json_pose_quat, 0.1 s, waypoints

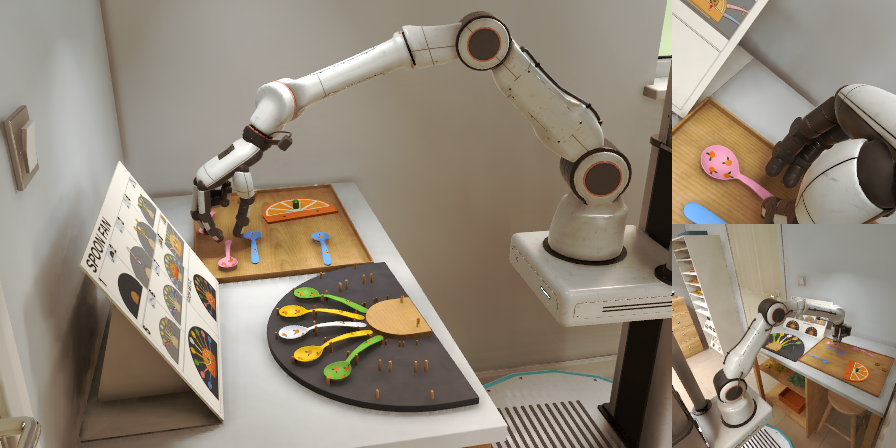R 816 -82 56, -1 1 -100, 99 14 -1, 19, tips 21 46 177, 34 87 178, 9 87 178, -14 57 94, -31 56 85. Base. Camera 732 1252 627, -10 -91 -39, -99 12 -2
{"arm": {"position": [0.816, -0.082, 0.056], "rotation": [0.005, -0.656, -0.755, -0.001], "gripper": 0.019, "thumb": [0.021, 0.046, 0.177], "index": [0.034, 0.087, 0.178], "middle": [0.009, 0.087, 0.178], "ring": [-0.014, 0.057, 0.094], "little": [-0.031, 0.056, 0.085]}, "base": [0.000, 0.000, 0.000]}

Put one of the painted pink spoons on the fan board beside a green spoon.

{"arm": {"position": [0.822, -0.089, 0.048], "rotation": [-0.005, -0.675, -0.737, 0.000], "ring": [-0.014, 0.058, 0.093], "little": [-0.031, 0.056, 0.084]}}
